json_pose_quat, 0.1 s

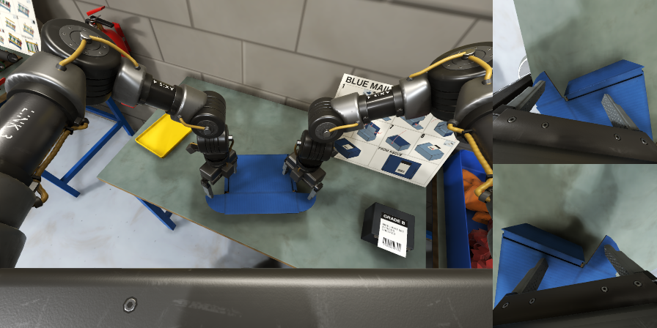R 454 -171 87, 0 2 -100, -78 -63 -1, 107. L 454 79 98, -7 -2 -100, 80 -60 -5, 107. Base. Head 0 58. Camera 118 0 746, 53 0 -85, 0 -100 0
{"right": {"position": [0.454, -0.171, 0.087], "rotation": [0.006, -0.902, 0.432, 0.005], "gripper": 0.107}, "left": {"position": [0.454, 0.079, 0.098], "rotation": [0.008, -0.893, -0.448, 0.034], "gripper": 0.107}, "base": [0.000, 0.000, 0.000], "head": [0.001, 1.013]}

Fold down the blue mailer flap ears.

{"right": {"position": [0.454, -0.171, 0.086], "rotation": [0.003, -0.902, 0.432, 0.008]}, "left": {"position": [0.449, 0.079, 0.090], "rotation": [0.001, -0.893, -0.449, 0.021]}}
